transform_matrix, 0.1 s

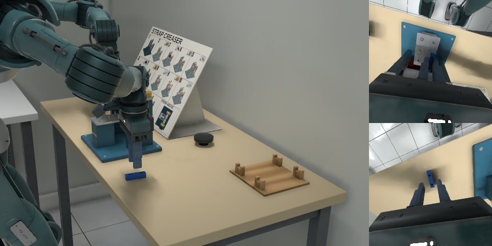R 286 -296 52, -1 0 -100, 13 99 0, 30. L 308 -65 123, 0 0 -100, 0 100 0, 11. Base. Camera -147 -1340 576, 45 82 -35, 88 -48 1
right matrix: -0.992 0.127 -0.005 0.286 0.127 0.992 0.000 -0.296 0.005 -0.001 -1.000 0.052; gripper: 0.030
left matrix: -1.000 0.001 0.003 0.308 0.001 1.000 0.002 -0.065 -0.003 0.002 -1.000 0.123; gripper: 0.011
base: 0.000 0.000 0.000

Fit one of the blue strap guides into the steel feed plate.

left matrix: -1.000 0.001 -0.003 0.308 0.001 1.000 0.002 -0.064 0.003 0.002 -1.000 0.121; gripper: 0.007
